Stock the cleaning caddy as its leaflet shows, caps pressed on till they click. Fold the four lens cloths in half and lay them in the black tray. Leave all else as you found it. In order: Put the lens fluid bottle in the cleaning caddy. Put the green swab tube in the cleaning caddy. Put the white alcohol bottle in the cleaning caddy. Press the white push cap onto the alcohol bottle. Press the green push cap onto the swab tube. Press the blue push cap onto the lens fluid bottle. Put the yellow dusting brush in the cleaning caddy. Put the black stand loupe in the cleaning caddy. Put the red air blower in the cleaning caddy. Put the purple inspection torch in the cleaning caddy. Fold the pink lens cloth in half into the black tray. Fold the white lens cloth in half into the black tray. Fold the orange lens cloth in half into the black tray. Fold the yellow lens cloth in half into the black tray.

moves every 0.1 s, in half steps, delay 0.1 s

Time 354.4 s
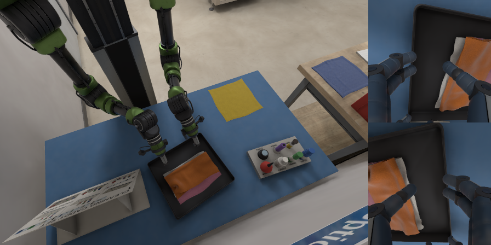C562 R467709318504600493454508589040t500471645i512528647m488528647e385672383 L502709340505600493558492419040t500529646i512472647m488472647e476672442

R460500568513500507500 L462498569513500507500
R466498560511500507500 L467498558511502507500
R473498551509500506500 L473498549509502506500
R480498536 L479500536
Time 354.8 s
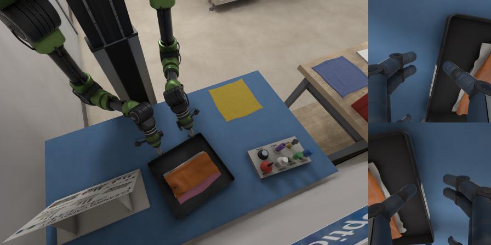C562 R461709328501600499454502589040t500471645i512528647m488528647e380672386 L496709349501600499558498418040t500529646i512472647m488472647e475672447

R485500525 L485500525503500503500
R492500515502500500500
L496498507
hold
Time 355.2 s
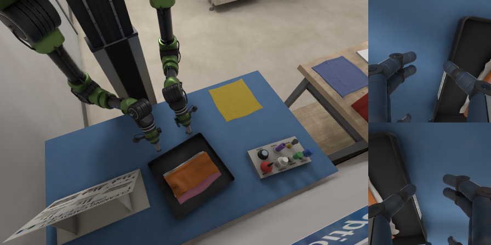C562 R459709332500600500454499589040t500471645i512528647m488528647e377672387 L494709353499600501557501418040t500529646i512472647m488472647e475671451

hold
R498498501
hold
B500502500
B499507499
B497516498
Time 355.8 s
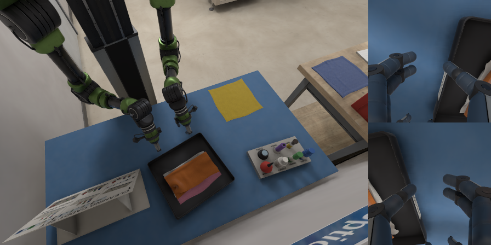C562 R459709332500600501454499589040t500471645i512528647m488528647e377672388 L494709354499600501558501418040t500529646i512472647m488472647e475671451

L501500502500500500500 B496524496
L504500507 B495532495
B494540495
B492547494
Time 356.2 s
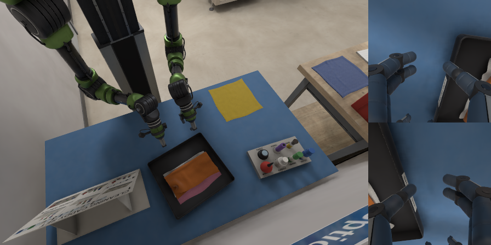C562 R466709339500600501455499589040t500471645i512528647m488528647e384672394 L502709360500600501557501418040t500529646i512472647m488472647e482671457

B492552493
B491557492
B490561491
B490565491
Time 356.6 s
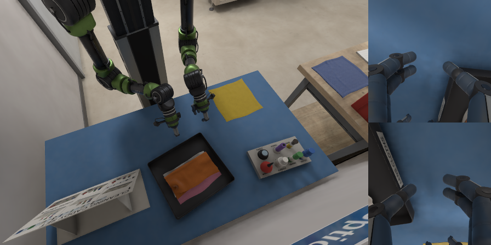C562 R485709356500600501457499590040t500471645i512528647m488528647e405672414 L521709376500600501554501416040t500529646i512472647m488472647e506671474

B490567491
B489569490
B489569490
B489568491
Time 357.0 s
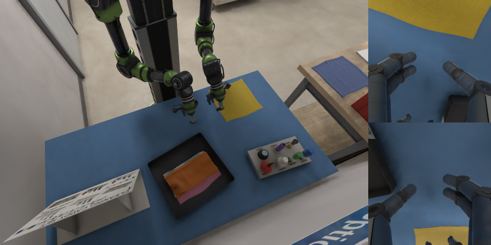C562 R506709373500600501460499592040t500471645i512528647m488528647e428672434 L543709392500600501552501415040t500529646i512472647m488472647e530671491

B490566491
B490564491
B491561491
B491556492
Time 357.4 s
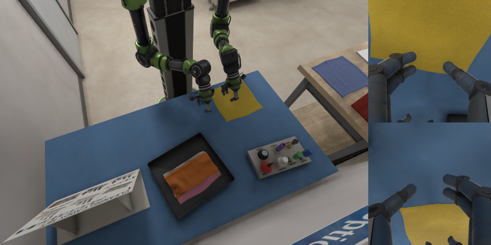C562 R526709389499600501463499593040t500471645i512528647m488528647e450672452 L564709407500600501550501413040t500529646i512472647m488472647e553671506

B492551493
L496498499 B493545494
B494538495
B495530496
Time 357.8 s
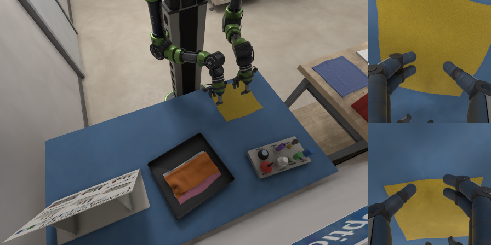C562 R542709400499600501464499593040t500471645i512528647m488528647e466672464 L579709418499600501548501412040t500529646i512472647m488472647e570671516

B496522497
B498514498
hold
hold
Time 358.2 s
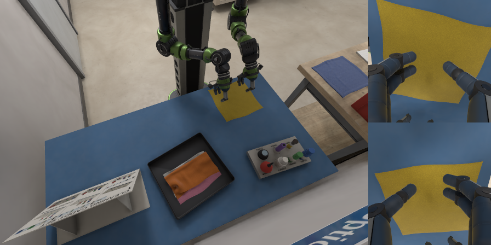C562 R546709404499600501465499594040t500471645i512528647m488528647e471672468 L584709421499600501547501412040t500529646i512472647m488472647e576671520

hold
hold
hold
hold
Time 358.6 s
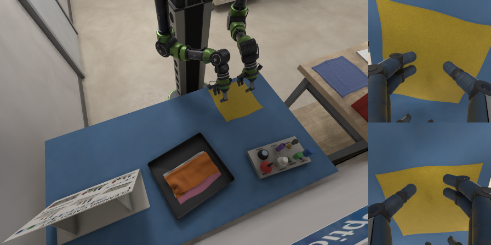C562 R546709403500600501465499594040t500471645i512528647m488528647e471672468 L583709420500600501547501412040t500529646i512472647m488472647e576671520

hold
hold
hold
R502504502 L502504500
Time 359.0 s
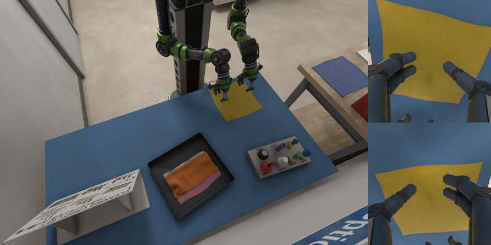C562 R546709404500600501465499594040t500471645i512528647m488528647e471672468 L583709421500600501547501412040t500529646i512472647m488472647e576671520

R506512503500502500500 L506512501
R512522504 L512522502500502500500
R516530504500504500500 L518530502500504500500
R517538506500504500500 L522538501500504500500
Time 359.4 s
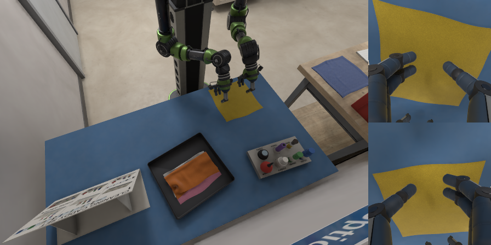C562 R548712404499600501466499594040t500471645i512528647m488528647e472672468 L585712421500600501546501411040t500529646i512472647m488472647e576671520

R519542507502506500500 L522542501500504500500
R519542507 L522542499500504500500
R520540505502504500500 L522540501500504500500
R514536504500504500500 L516534500500504500500
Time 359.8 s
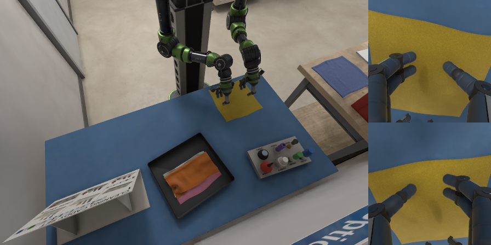C562 R551719405499600502469498595040t500471645i512528647m488528647e474672466 L589720420499600502544502410040t500529646i512472647m488472647e575671521

R510530503 L512528502
R504524502 L504524501
R502520502 L502520502
R500514502 L500516502500500500500
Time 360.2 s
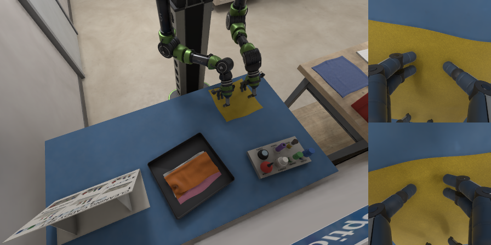C562 R552724405499600502470498595040t500471645i512528647m488528647e474672466 L591724420500600502543502410040t500529646i512472647m488472647e575671521

R500512502 L500512502
R500508502 L498508502
R500506502 L498506502
hold
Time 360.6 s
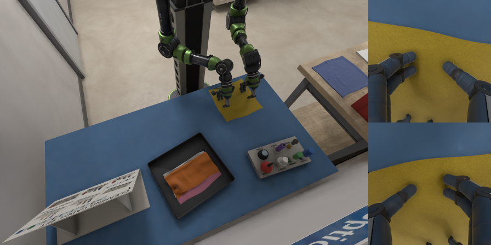C562 R552726405499600502470498595039t500472645i512528647m488528647e474672466 L591726420500600502543502410039t500529645i512472647m488472647e575671521

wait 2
Rt500501500i500498500m500499500 Lt500498500i500502500m500502500
Rt500505499i500495499m500496499 Lt500495499i500504499m500505499
Rt500508498i500493498m500493498 Lt500492498i500507498m500507498
Rt500509498i500493498 Lt500491498m500507498
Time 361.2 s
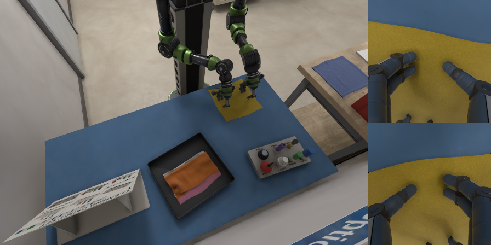C562 R553726405499600501470499595036t500472645i512526646m488526646e474672466 L591726420500600501543501410036t500528645i512474646m488475646e575671521

Ri500495499m500495499 Lt500492498i500505499m500505499
R498502504t500506499i500496500m500496500 Lt500494499i500504500m500504500
Rt500504500i500498500m500498500 Lt500501502i500499502m500498502
Rt500497502i500503502m500503502 Lt500502501i500498501m500499501
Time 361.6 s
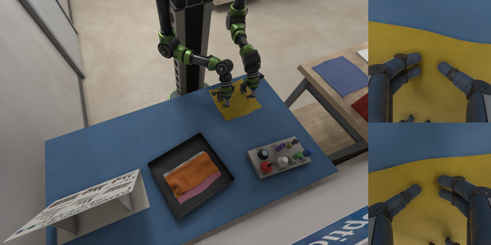C562 R553726405499600502470498595023t500480643i512520645m488520645e474672466 L591726420500600502543502410022t500520643i512480645m488481645e575671521

Rt500500501i500500501m500500501 Lt500498500i500501500m500502500
Rt500504500i500497500m500497500 L500502500t500496499i500503499
Rt500506499i500495499m500495499 Lt500494499i500505499m500504499
Ri500495499m500495499 Lm500505499
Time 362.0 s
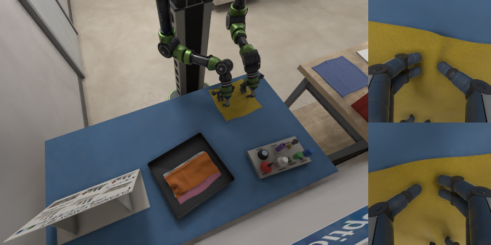C562 R553726405499600502470498595022t500480644i512519646m488519646e474672466 L591726420499600502543502410020t500518644i512481645m488481646e575671521

Rt500506498i500496499m500496499 Lt500496499i500503500
Rt500505499i500497500m500497500 Lt500497499i500503500m500506499
Rt500504499i500497499m500497499 Lt500497499m500506499
Rt500503500i500497500m500497500 Li500502500
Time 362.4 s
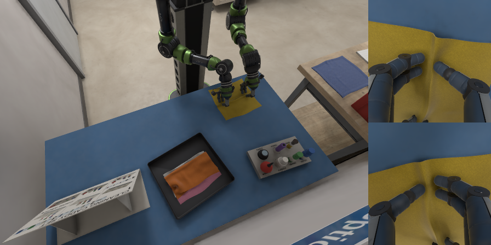C562 R552726405499600502470498595012t500485643i512515645m488515645e474672466 L591726420499600502543502410013t500514643i512485645m488482645e575671521

Rt500503500i500497500m500497500 Lt500498500i500502500
Lt500498500i500503499m500504499
Rt500503499i500497499m500496499 Lt500498500m500503500
Rt500503499 Lt500498500
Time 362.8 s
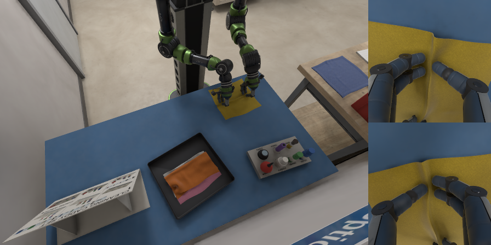C562 R552726405499600502470498595007t500489643i512512645m488513645e474672466 L591726420499600502543502410008t500512642i512486645m488488644e575671521

Rm500496499 Li500503500m500502500
Ri500498500 Lt500498500i500502500
Lt500498500i500502500m500502500
Lt500498500i500502500m500502500
Rm500497500 L500498502t500498500i500502500m500502500
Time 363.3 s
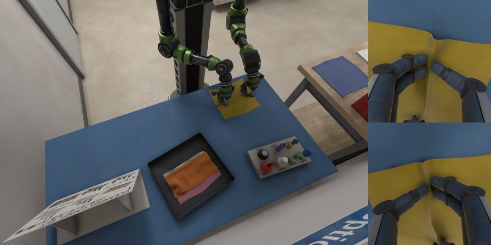C562 R552726405499600502470498595001t500491642i512509644m488511645e474672466 L591726420499600502543502410001t500509642i512490645m488491645e575671521

R500498502t500501501 Lt500498500i500502500m500502500
Ri500499500 Lt500498500i500502500m500502500
Rt500502500m500497499 Li500502500
R498498500i500498500m500497499 L498498502t500498500i500503500m500502500
Rt500502500i500498500 Li500503499
Lt500497499i500503499m500503499
R500498502t500502500i500498500m500498500 L500498502i500503499
R500498502m500497500
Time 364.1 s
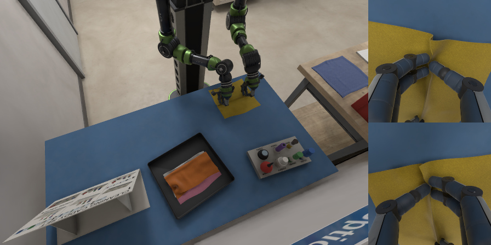C562 R552726405499600502470498595000t500493643i512507645m488508645e474672466 L591726420499600502543502410000t500507643i512492645m488493645e575671521

Rt500502499
Rt500503499i500497499m500497499
Rm500497499
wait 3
R498498502m500497499
hold
R498496502 L500496502
hold
R500496502
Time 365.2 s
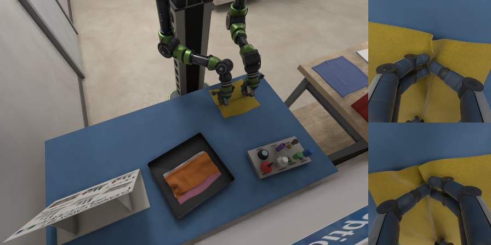C562 R552726405499600502470498595000t500493643i512506645m488507645e474672466 L591726420499600502543502410000t500507643i512492645m488493645e575671521

R500496502 L498496502
R500494500
R500494500 L498492500
R498492502 L500490500
